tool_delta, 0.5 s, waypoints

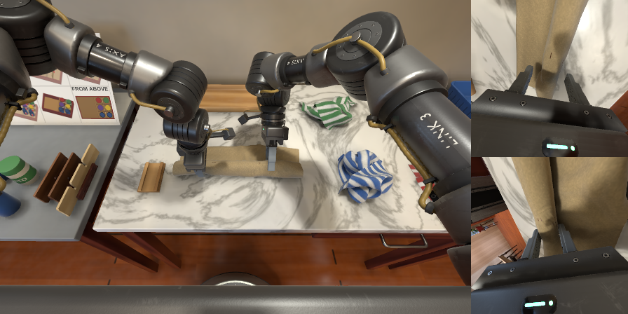R 104 540 359, 0 79 -61, 0 61 79, 35. L -97 516 352, 0 98 22, 0 22 -98, 64. Base. Head 0 54. Camera 1391, 0 81 58, 100 0 0

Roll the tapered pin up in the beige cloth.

R500500500500500500497 L500502523528500501500 B500500500 E501500
